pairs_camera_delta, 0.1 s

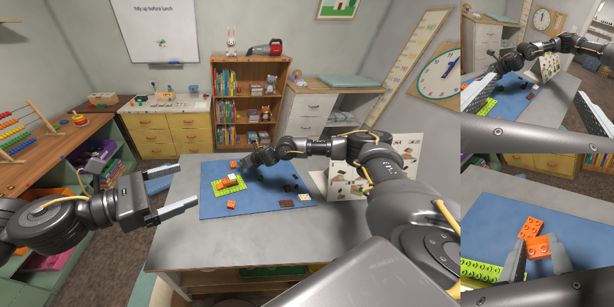R 61 41 816, -48 16 86, 76 -41 50, 30. L -109 68 349, 85 -23 48, 52 49 -70, 110. Base. Camera 1408, 0 -77 -64

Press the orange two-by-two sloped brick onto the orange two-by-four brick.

R: position x=-13 y=+4 z=-18 rotation rx=+0.0 ry=-7.6 rz=-6.4 grip=-11 | L: position x=+0 y=+0 z=+0 | base forward=+0 left=+0 turn_left=+0.0
